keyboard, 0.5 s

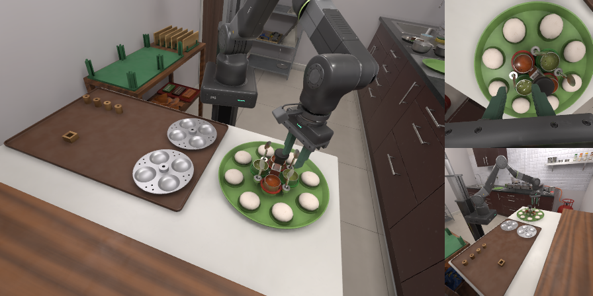R 223 398 422, -1 100 1, -43 -1 90, 41. Base. Camera 552, 7 67 74, 100 -10 0

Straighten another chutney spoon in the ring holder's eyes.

> d9 f18 s9 x15
